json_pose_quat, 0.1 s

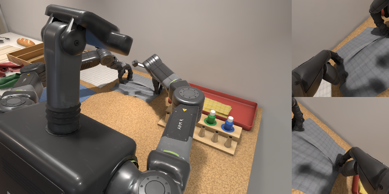R 695 106 816, 1 0 -100, 100 7 1, 0, tips 15 37 125, 23 49 125, 7 53 126, -10 43 56, -22 42 51. L 683 306 818, 11 -1 -99, -99 7 -11, 37, tips 15 -22 124, 24 -73 125, 6 -74 125, -9 -40 66, -21 -39 60. Base. Camera -100 -305 1380, 71 43 -56, 54 -84 3
{"right": {"position": [0.695, 0.106, 0.816], "rotation": [0.002, 0.684, 0.730, 0.003], "gripper": 0.000, "thumb": [0.015, 0.037, 0.125], "index": [0.023, 0.049, 0.125], "middle": [0.007, 0.053, 0.126], "ring": [-0.010, 0.043, 0.056], "little": [-0.022, 0.042, 0.051]}, "left": {"position": [0.683, 0.306, 0.818], "rotation": [0.038, -0.679, 0.732, -0.041], "gripper": 0.037, "thumb": [0.015, -0.022, 0.124], "index": [0.024, -0.073, 0.125], "middle": [0.006, -0.074, 0.125], "ring": [-0.009, -0.040, 0.066], "little": [-0.021, -0.039, 0.060]}, "base": [0.000, 0.000, 0.000]}

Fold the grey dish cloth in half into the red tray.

{"right": {"position": [0.694, 0.106, 0.814], "rotation": [0.001, 0.683, 0.730, 0.001], "thumb": [0.016, 0.056, 0.118], "index": [0.022, 0.042, 0.122], "middle": [0.006, 0.045, 0.122], "ring": [-0.011, 0.043, 0.056], "little": [-0.021, 0.041, 0.051]}, "left": {"position": [0.682, 0.306, 0.814], "rotation": [0.031, -0.680, 0.732, -0.034], "gripper": 0.048, "thumb": [0.015, -0.011, 0.125], "index": [0.023, -0.074, 0.125], "middle": [0.006, -0.075, 0.125], "ring": [-0.010, -0.041, 0.066]}}
